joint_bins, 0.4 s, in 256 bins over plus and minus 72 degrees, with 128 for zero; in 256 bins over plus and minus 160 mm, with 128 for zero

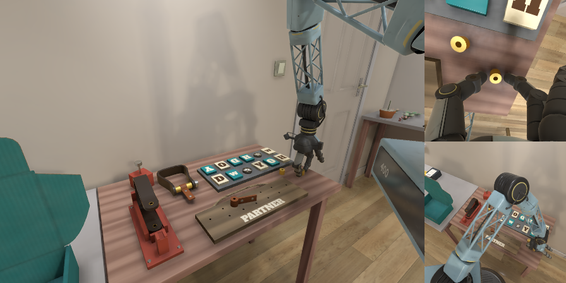R joints 44 55 -28 115 61 24 -2, 274 -540 25, -2 -4 -100, -45 -89 4, 33, tips 0 -29 176, 30 122 159, 0 28 178, -30 122 159. Torso joints 572. Camera 335 353 497, 36 -85 -38, -92 -38 -2

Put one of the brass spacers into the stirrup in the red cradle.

128 128 128 128 128 128 128 24 128 137 128 128 127 129 128 120 128 128 127 129 128
